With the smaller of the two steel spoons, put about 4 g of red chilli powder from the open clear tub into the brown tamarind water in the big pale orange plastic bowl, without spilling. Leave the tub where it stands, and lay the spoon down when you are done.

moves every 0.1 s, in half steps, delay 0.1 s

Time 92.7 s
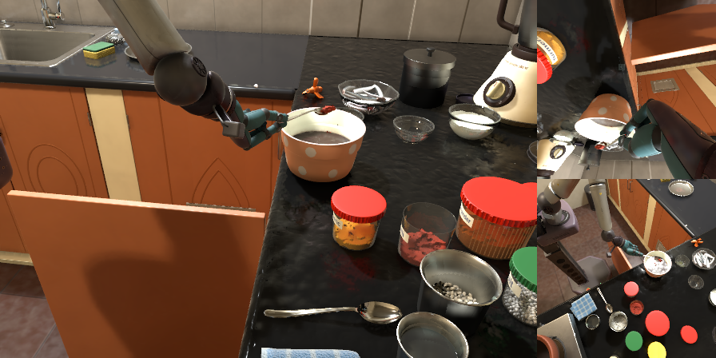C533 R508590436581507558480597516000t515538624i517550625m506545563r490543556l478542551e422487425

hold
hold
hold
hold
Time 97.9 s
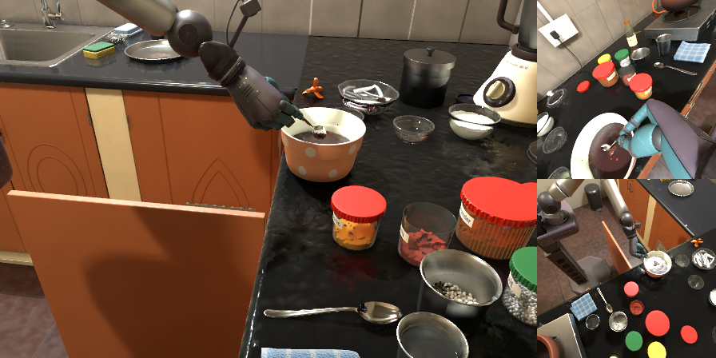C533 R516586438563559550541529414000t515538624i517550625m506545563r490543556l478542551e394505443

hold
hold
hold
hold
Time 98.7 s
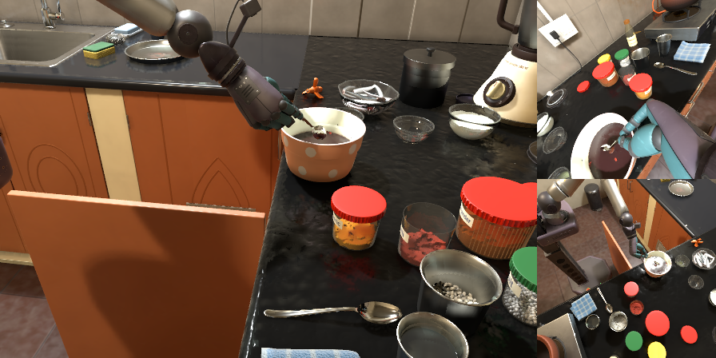C533 R516586438563559550541529414000t515538624i517550625m506545563r490543556l478542551e394504443

hold
hold
hold
hold
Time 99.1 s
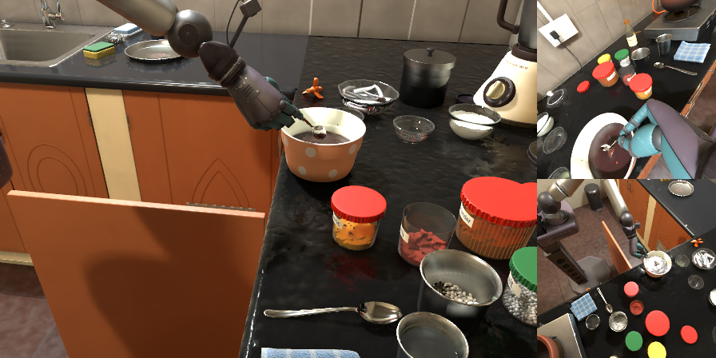C533 R516586438563559550541529414000t515538624i517550625m506545563r490543556l478542551e394504443

hold
hold
hold
hold
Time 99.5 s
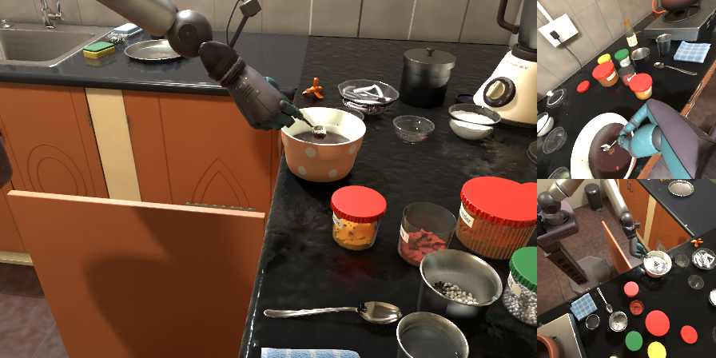C533 R516586438563559550541529414000t515538624i517550625m506545563r490543556l478542551e394504443

hold
hold
hold
hold
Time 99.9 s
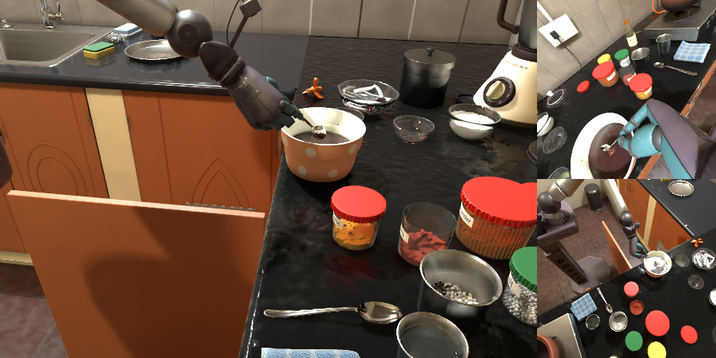C533 R516586438563559550541529414000t515538624i517550625m506545563r490543556l478542551e394504443

hold
hold
hold
hold
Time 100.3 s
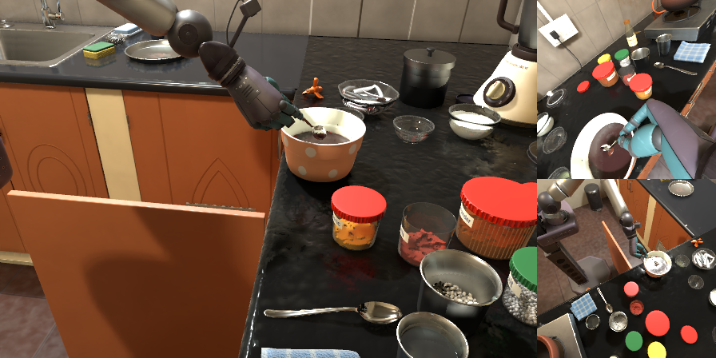C533 R516586438563559550541529414000t515538624i517550625m506545563r490543556l478542551e394504443

hold
hold
hold
hold
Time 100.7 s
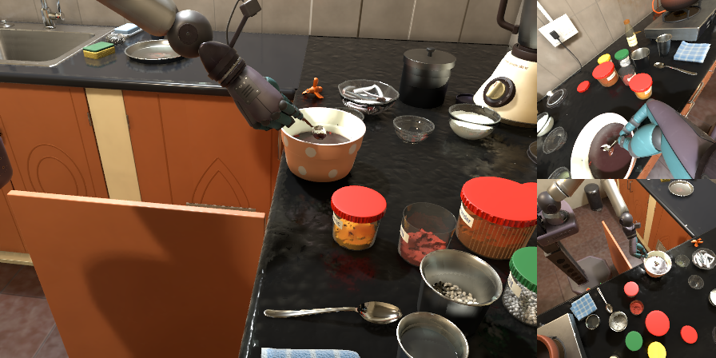C533 R516586438563559550541529414000t515538624i517550625m506545563r490543556l478542551e394504443

hold
hold
hold
hold
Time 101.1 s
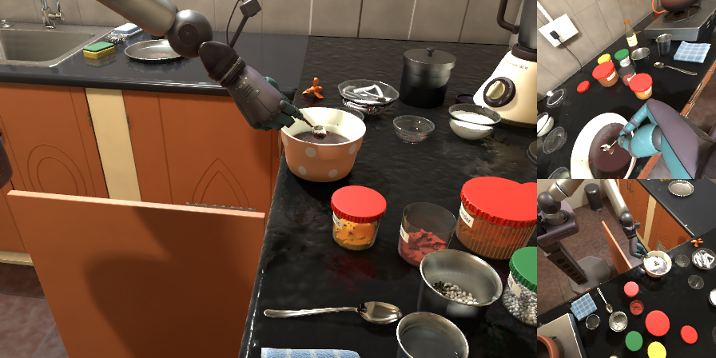C533 R516586438563559550541529414000t515538624i517550625m506545563r490543556l478542551e394504443

hold
hold
hold
hold
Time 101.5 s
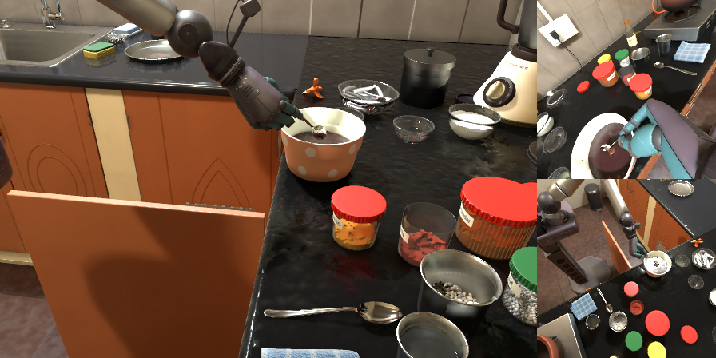C533 R516586438563559550541529414000t515538624i517550625m506545563r490543556l478542551e394504443

hold
hold
hold
hold
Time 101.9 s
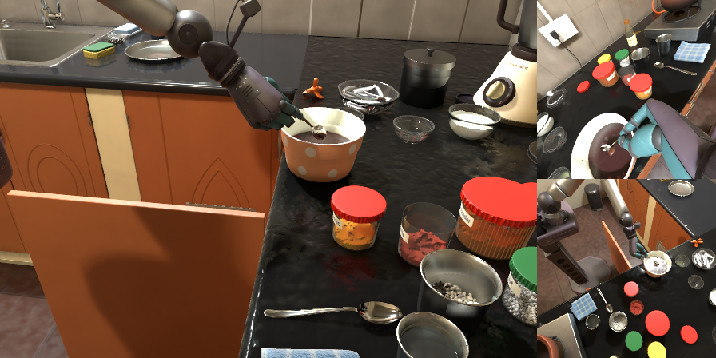C533 R516586438563559550541529414000t515538624i517550625m506545563r490543556l478542551e394504443

hold
hold
hold
hold
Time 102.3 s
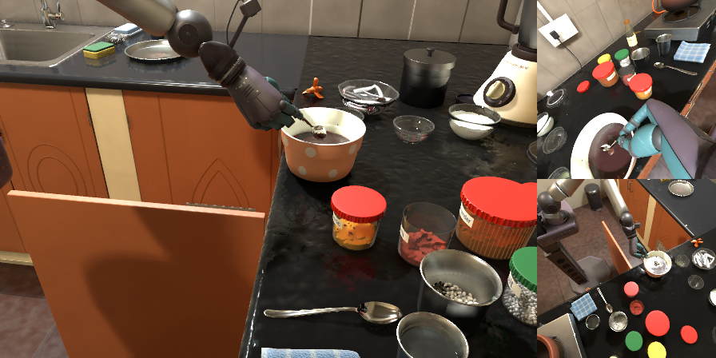C533 R516586438563559550541529414000t515538624i517550625m506545563r490543556l478542551e394504443

hold
hold
hold
hold
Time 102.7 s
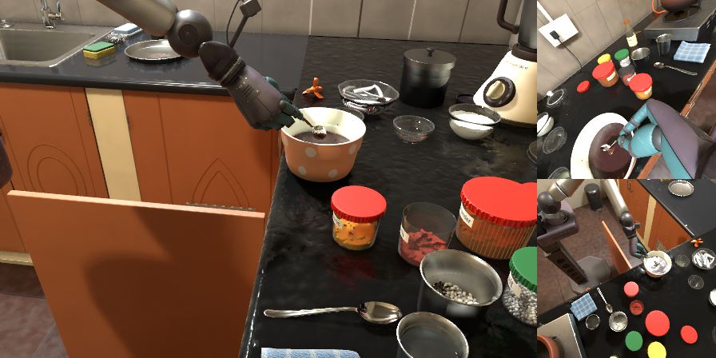C533 R516586438563559550541529414000t515538624i517550625m506545563r490543556l478542551e394504443

hold
hold
hold
hold
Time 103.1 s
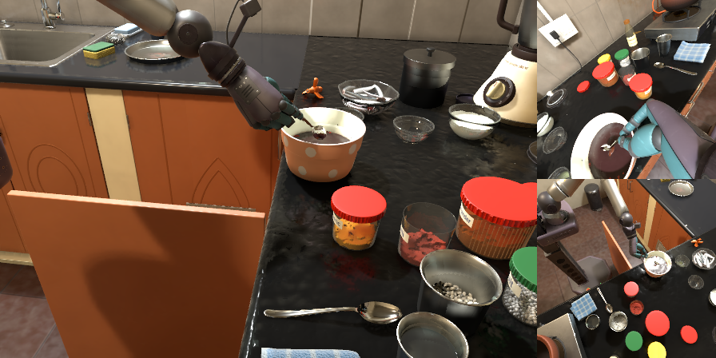C533 R516586438563559550541529414000t515538624i517550625m506545563r490543556l478542551e394504443

hold
hold
hold
hold
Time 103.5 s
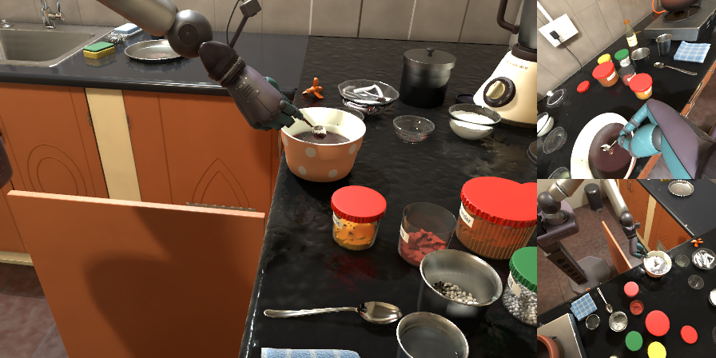C533 R516586438563559550541529414000t515538624i517550625m506545563r490543556l478542551e394504443

hold
hold
hold
Re491520509
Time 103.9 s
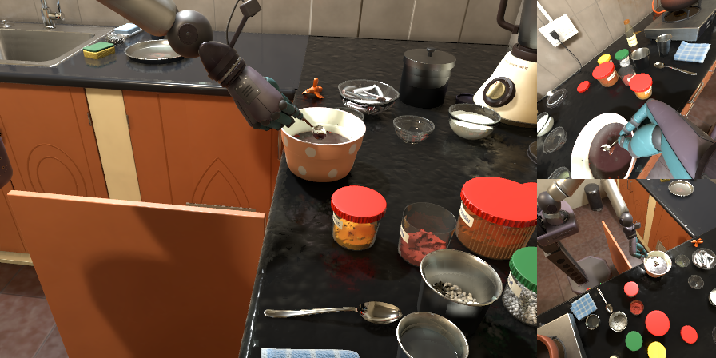C533 R516586438563559550541529414000t515538624i517550625m506545563r490543556l478542551e394504443

hold
Re481538515
R496492496504504502500
R488478493514512505500
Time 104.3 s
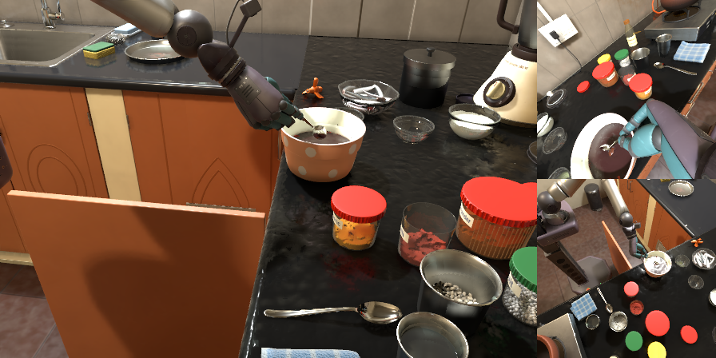C533 R516586438563560550541529414000t515538624i517550625m506545563r490543556l478542551e393508444

R479464485525520508500
R475460480531526510500
R472466474535526510500
R474474472535526510500
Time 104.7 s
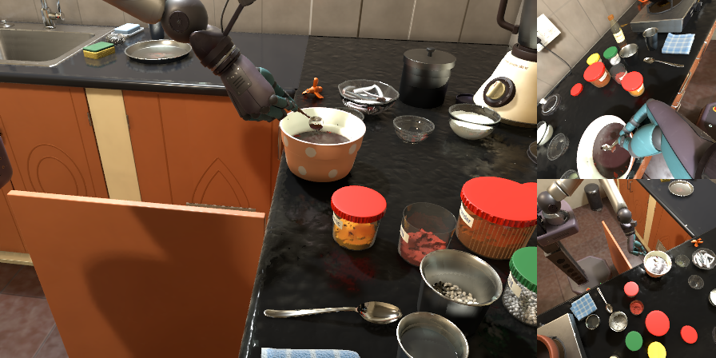C533 R512580436566555550528544415000t515538624i517550625m506545563r490543556l478542551e389506444

R476482467535524508500
R476492463535522508500
R477502455537522508500
R479508447536522506500e546412439
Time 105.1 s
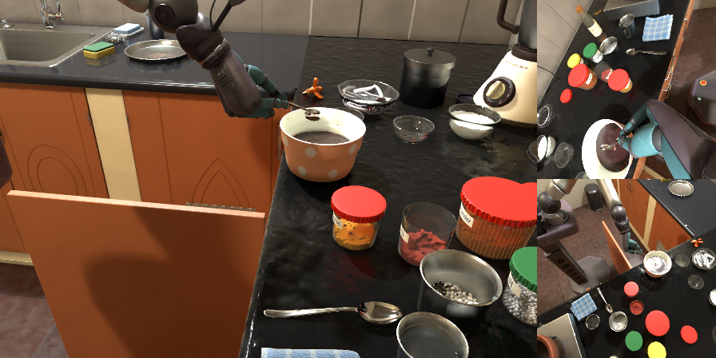C533 R508578431571548552514563423000t515538624i517550625m506545563r490543556l478542551e389495439

R478512439536520506500e548424441
R476516435534520504500e532464470
R476520433534518504500e516506503
R478524435536518504500
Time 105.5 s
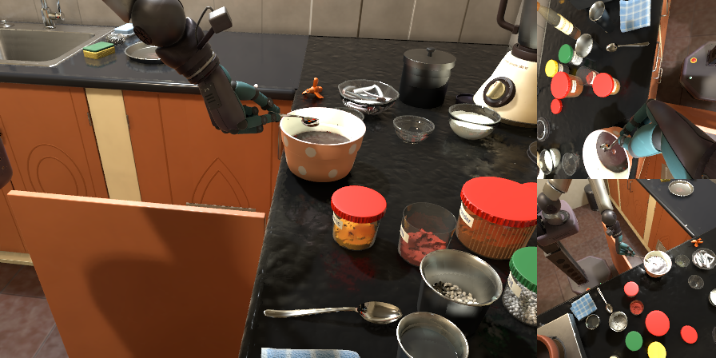C533 R505579421576540552503577436000t515538624i517550625m506545563r490543556l478542551e396483429

R480528433538518502500
R482532435540520501500
R484540439540520501500
R484558445538518502500
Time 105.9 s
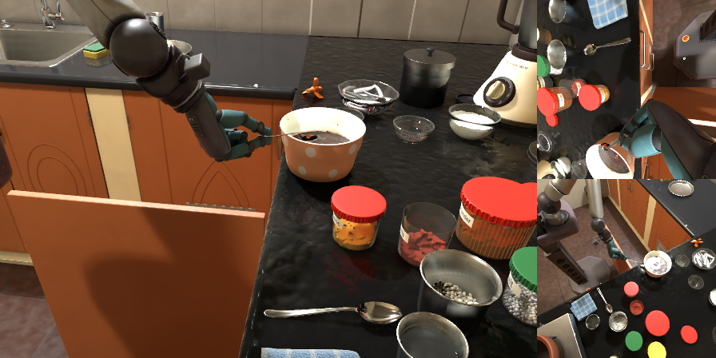C533 R500585409582528550495591458000t515538624i517550625m506545563r490543556l478542551e400489434

R485580447538518502500
R485598451536516500500
R485606457534516500500
R488612463532514500500
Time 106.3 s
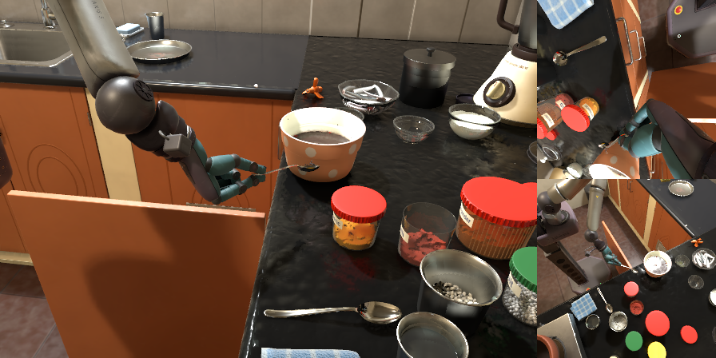C533 R498599400587517546491598481000t515538624i517550625m506545563r490543556l478542551e413504439

R490606471528512498500e580614495
R493586482520506497500
R495566490512504495500
R498552498507500492500
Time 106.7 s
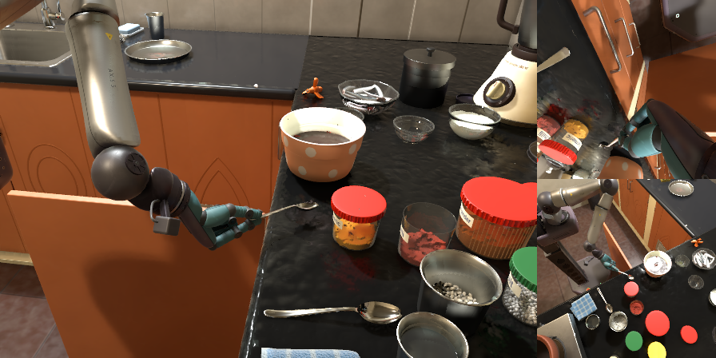C533 R497615395590510543491600495000t515538624i517550625m506545563r490543556l478542551e427524439

R498544498503500490500
R498528498
hold
hold
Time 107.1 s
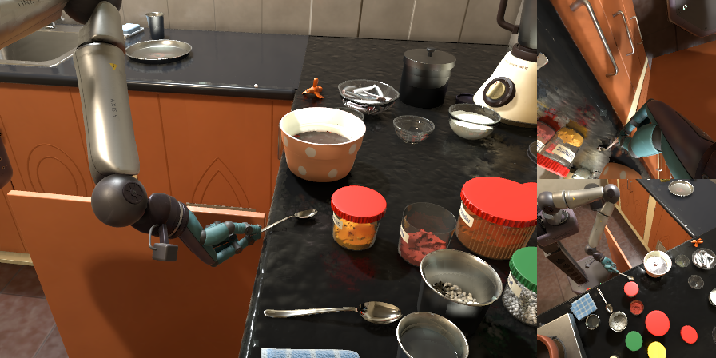C533 R497623395590504543496600499000t515538624i517550625m506545563r490543556l478542551e429535439

hold
hold
hold
hold
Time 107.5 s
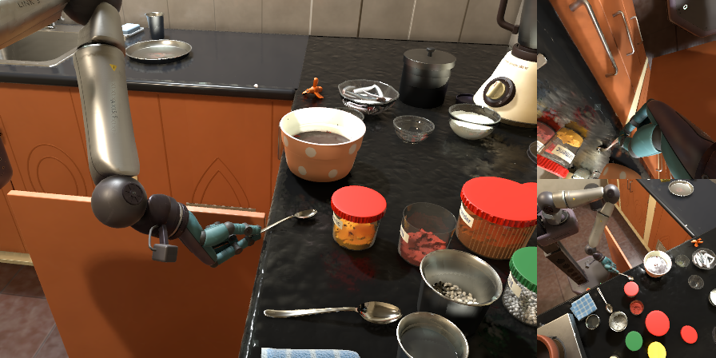C533 R497624395590504543496600499000t515538624i517550625m506545563r490543556l478542551e429535439

hold
hold
hold
hold
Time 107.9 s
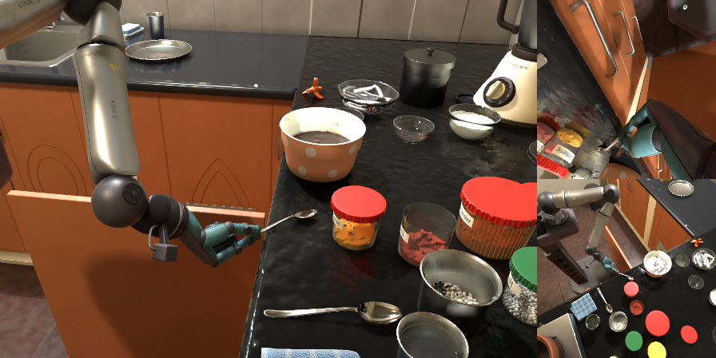C533 R497624395590504543496600498000t515538624i517550625m506545563r490543556l478542551e429535439

hold
hold
hold
hold
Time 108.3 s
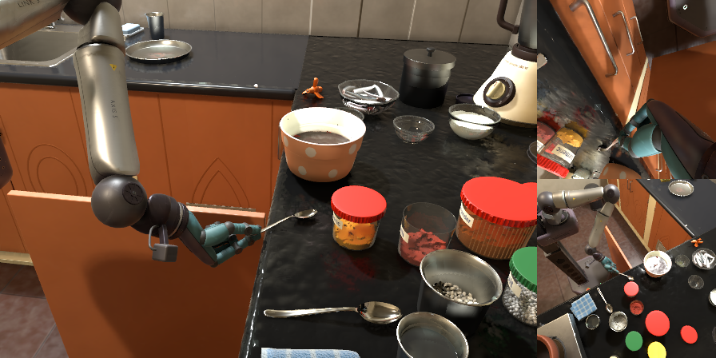C533 R497624395590504543496600498000t515538624i517550625m506545563r490543556l478542551e429535439

hold
hold
hold
hold
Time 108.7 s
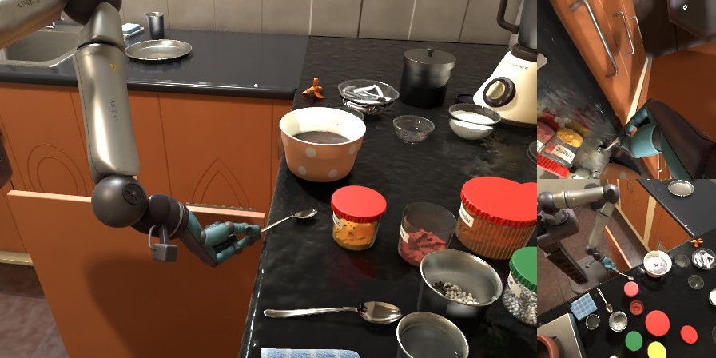C533 R497624395590504543496600498000t515538624i517550625m506545563r490543556l478542551e429535439

hold
hold
hold
hold
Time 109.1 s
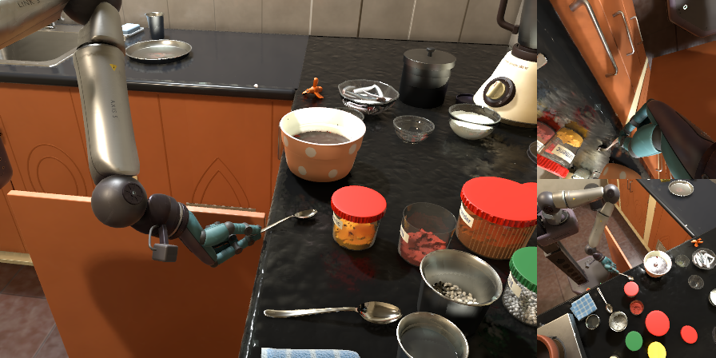C533 R497624395590504543496600498000t515538624i517550625m506545563r490543556l478542551e429535439

hold
hold
hold
hold
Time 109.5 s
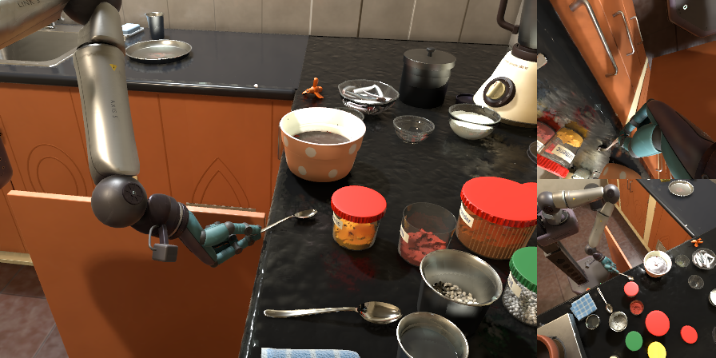C533 R497624395590504543496600498000t515538624i517550625m506545563r490543556l478542551e429535439

hold
hold
hold
hold
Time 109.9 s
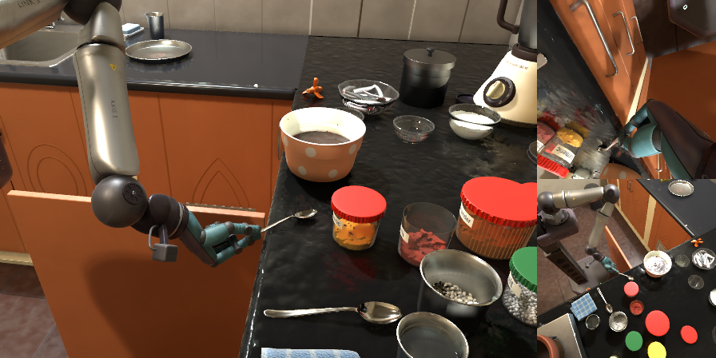C533 R497624395590504543496600498000t515538624i517550625m506545563r490543556l478542551e429535439

hold
hold
hold
hold
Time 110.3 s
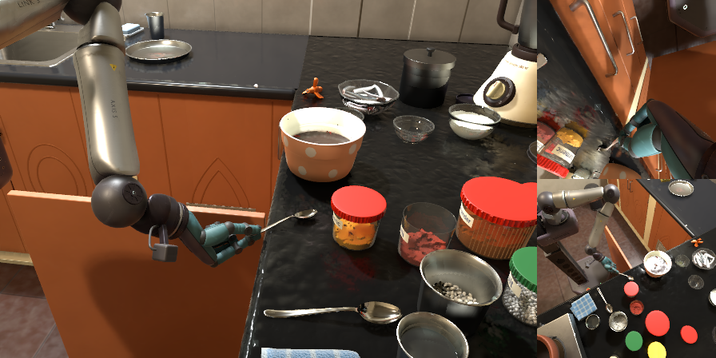C533 R497624395590504543496600498000t515538624i517550625m506545563r490543556l478542551e429535439

hold
hold
hold
hold
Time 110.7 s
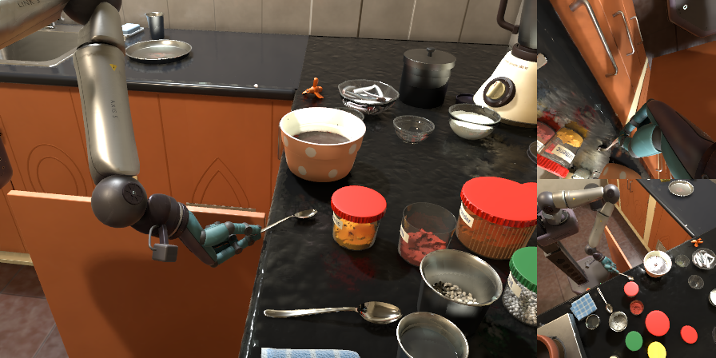C533 R497624395590504543496600498000t515538624i517550625m506545563r490543556l478542551e429535439

hold
hold
hold
hold
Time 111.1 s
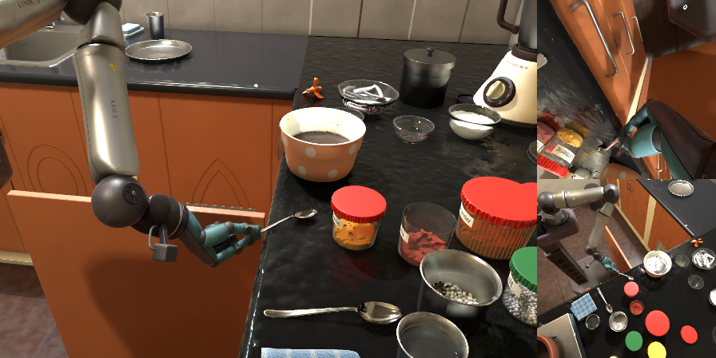C533 R497624395590504543496600498000t515538624i517550625m506545563r490543556l478542551e429535439

hold
hold
hold
hold
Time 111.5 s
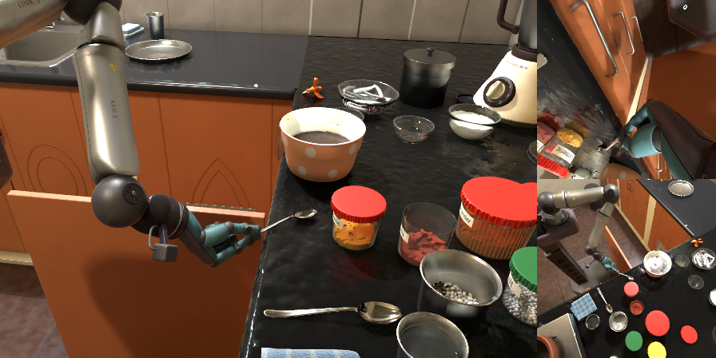C533 R497624395590504543496600498000t515538624i517550625m506545563r490543556l478542551e429535439

hold
hold
hold
hold
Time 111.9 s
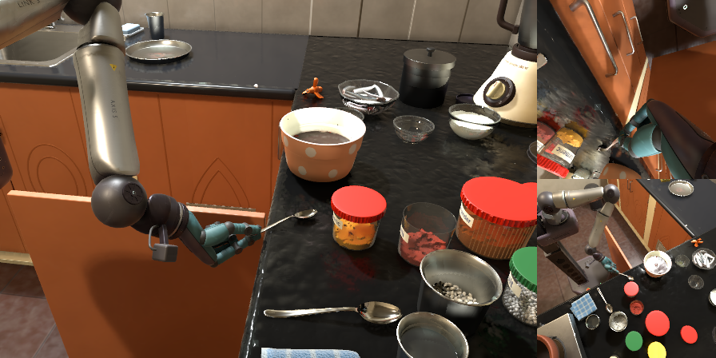C533 R497624395590504543496600498000t515538624i517550625m506545563r490543556l478542551e429535439

hold
hold
hold
hold
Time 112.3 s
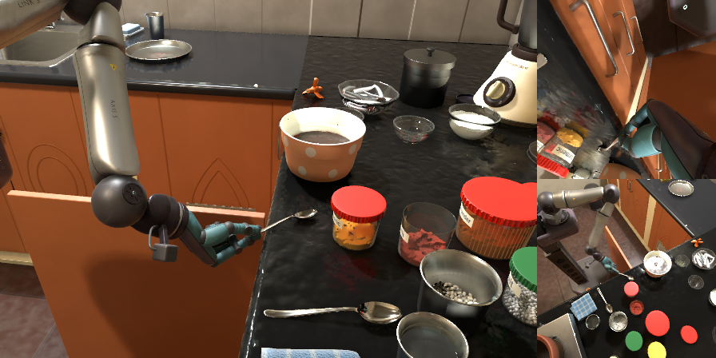C533 R497624395590504543496600498000t515538624i517550625m506545563r490543556l478542551e429535439

hold
hold
hold
hold
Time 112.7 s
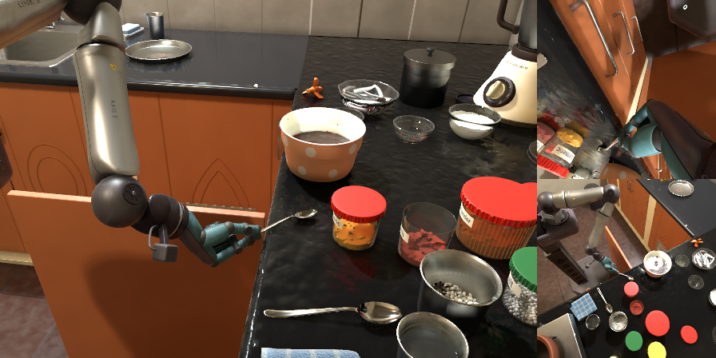C533 R497624395590504543496600498000t515538624i517550625m506545563r490543556l478542551e429535439

hold
hold
hold
hold
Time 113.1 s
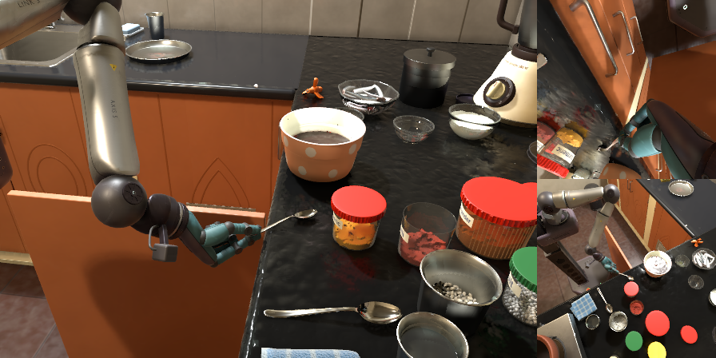C533 R497624395590504543496600498000t515538624i517550625m506545563r490543556l478542551e429535439

hold
hold
hold
hold
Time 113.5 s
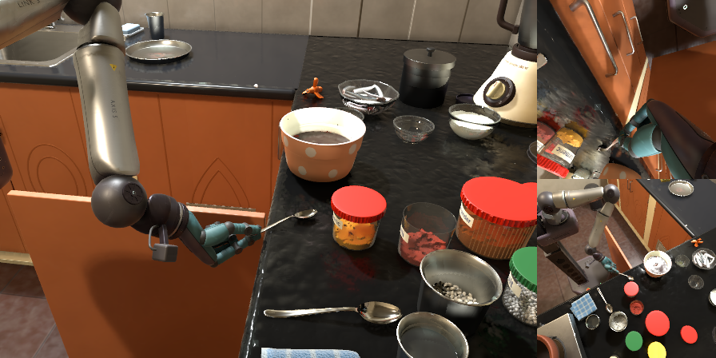C533 R497624395590504543496600498000t515538624i517550625m506545563r490543556l478542551e429535439

Rt503512496i501493498
Rt501506498i500497499
Rt500499500i500501500
Rt500497500i500501500
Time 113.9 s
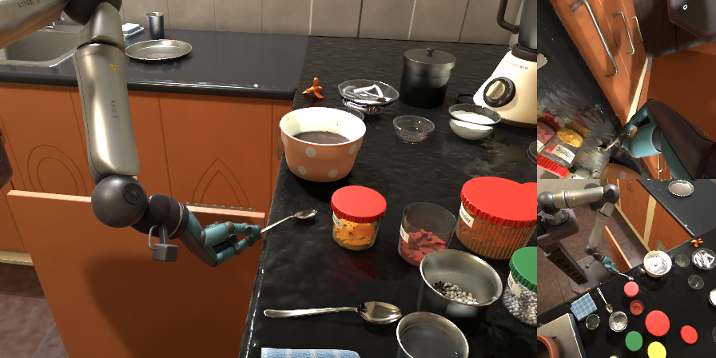C533 R497624395590504543496600498000t515539624i517552626m506545563r490543556l478542551e429535439

Rt500495500i500503501
Rt500487500i498515500m500499503r500498502l500499501
Rt500486500i498517500m500499505r500499504l501498505
Rt500493500i499512499m500499507r501497505l500499504
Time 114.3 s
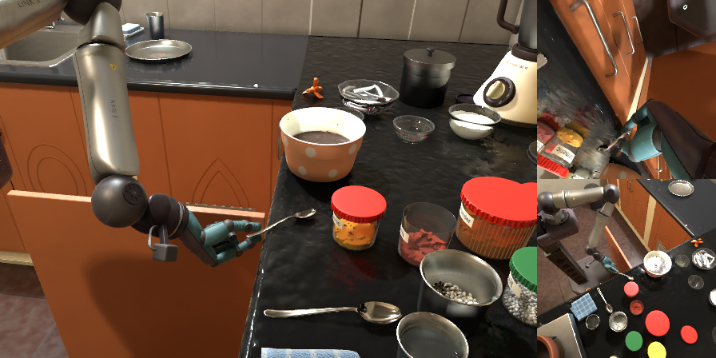C533 R497624395590504543496600498007t515530624i516560626m506544565r490542557l478541551e429535439

Ri499504499m500500503r500499506l500500504
Rm500500502l500499504
Rt500501500i500499500m500500502r500501503l501499504
Rr500500502l501499503
